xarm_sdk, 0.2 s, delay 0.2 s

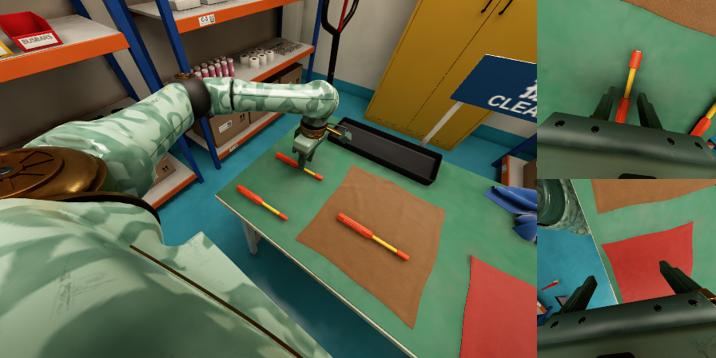R 382 -301 952, 0 0 -100, 100 1 0, 110. L 543 207 840, 1 -1 -100, -100 -2 -1, 39. Base. Head 40 53. Camera 166 47 1267, 47 39 -80, 64 -77 0
right.set_servo_cartesian([381.6, -300.8, 951.7, 179.9, 0.1, 90.5])
right.set_gripper_position(850)
left.set_servo_cartesian([543.2, 206.7, 839.6, -179.7, -0.6, -88.8])
left.set_gripper_position(301)
base.move(0.0, 0.0, 0.0)
head.move(39.7, 52.7)

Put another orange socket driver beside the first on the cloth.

left.set_servo_cartesian([542.2, 206.5, 829.8, -179.7, -0.5, -89.3])
left.set_gripper_position(278)
base.move(0.0, 0.2, 0.0)
